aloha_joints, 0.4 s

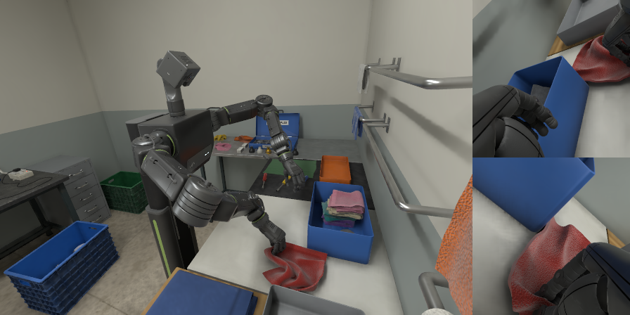R joints 82 32 -124 112 26 -69 115, 469 -110 828, 1 0 -100, 99 -13 1, 3, tips 13 28 106, 21 41 105, 4 45 106, -11 39 103, -23 40 92. L joints 103 50 -124 118 56 -29 43, 487 115 958, 5 -5 -100, -71 70 -7, 44, tips 12 -11 105, 18 -67 105, 3 -68 105, -10 -68 102, -23 -70 92. Torso joints 761. Base. Camera 618 -715 1447, -38 84 -38, 92 38 -9
[1.794, 0.875, -2.161, 2.059, 0.984, -0.510, 0.748, 0.54, 0.012, -0.011, 0.105, 0.018, -0.067, 0.105, 0.003, -0.068, 0.105, -0.010, -0.068, 0.102, -0.023, -0.070, 0.092, 1.430, 0.558, -2.162, 1.962, 0.454, -1.211, 2.012, 0.03, 0.013, 0.028, 0.106, 0.021, 0.041, 0.105, 0.004, 0.045, 0.106, -0.011, 0.039, 0.103, -0.023, 0.040, 0.092, 0.761, 0.000, 0.000, 0.000]

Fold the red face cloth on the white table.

[1.791, 0.874, -2.161, 2.058, 0.980, -0.510, 0.750, 0.55, 0.013, -0.011, 0.105, 0.018, -0.067, 0.105, 0.003, -0.068, 0.105, -0.010, -0.068, 0.102, -0.023, -0.070, 0.092, 1.398, 0.574, -2.194, 2.115, 0.356, -1.297, 2.045, 0.00, 0.015, 0.054, 0.096, 0.016, 0.030, 0.100, 0.004, 0.038, 0.102, -0.011, 0.038, 0.102, -0.023, 0.040, 0.092, 0.762, 0.000, 0.000, 0.000]
